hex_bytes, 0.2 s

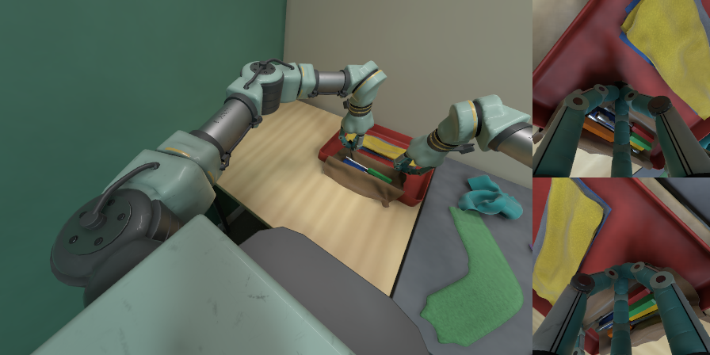R 449 429 396, 11 94 31, -53 32 -78, 0, tips 0 -5 147, 8 2 147, -9 5 148. L 316 429 506, 25 97 8, 78 -25 58, 0, tips 0 5 148, 9 -6 147, -7 -3 148. Base. Camera 482, 0 77 64, 100 0 0

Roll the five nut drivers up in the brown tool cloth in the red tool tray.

7F882D7D07E671868BF198008008008008008008008008007F67D47C57EC747944F15800800800800800800800800800800800800
